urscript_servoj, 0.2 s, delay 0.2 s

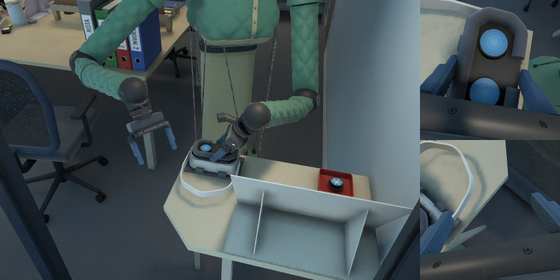R joints 0 50 -10 124 -131 70 2, 645 -358 135, 48 28 -83, 50 -86 0, 110. L joints 20 6 -38 104 53 -98 122, 586 -158 78, -22 -56 -80, -93 36 0, 83. Torso joints 814. Camera 1489 -295 855, -77 10 -63, 12 99 0
servoj([0.0075, 0.8675, -0.1772, 2.1595, -2.2789, 1.2291, 0.0394]) # right
rq_move(0) # right
servoj([0.3432, 0.1004, -0.6640, 1.8202, 0.9185, -1.7065, 2.1314]) # left
rq_move(62) # left
set_torso([0.814])

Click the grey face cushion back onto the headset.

servoj([0.0105, 0.8666, -0.1788, 2.1563, -2.2777, 1.2300, 0.0382]) # right
servoj([0.3381, 0.1022, -0.6673, 1.8023, 0.9123, -1.6910, 2.1149]) # left
rq_move(85) # left
